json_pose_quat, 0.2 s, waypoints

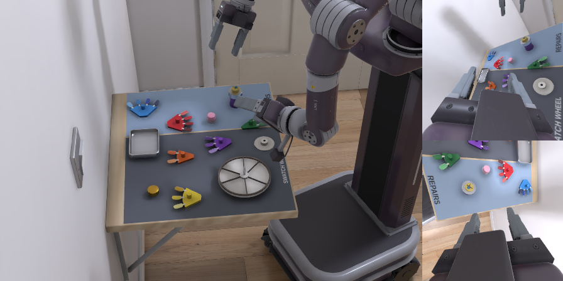R 329 -236 146, 49 15 -86, 85 -29 44, 60. L 403 48 169, 30 -90 -32, -62 7 -78, 70. Base. Camera 990 1103 1244, -30 -65 -70, -90 44 -3
{"right": {"position": [0.329, -0.236, 0.146], "rotation": [0.095, 0.764, 0.587, 0.249], "gripper": 0.060}, "left": {"position": [0.403, 0.048, 0.169], "rotation": [0.084, 0.361, -0.727, 0.578], "gripper": 0.070}, "base": [0.000, 0.000, 0.000]}

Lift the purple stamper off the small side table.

{"right": {"position": [0.333, -0.220, 0.143], "rotation": [0.061, 0.841, 0.498, 0.204]}, "left": {"position": [0.396, 0.049, 0.165], "rotation": [0.149, 0.422, -0.684, 0.576]}}
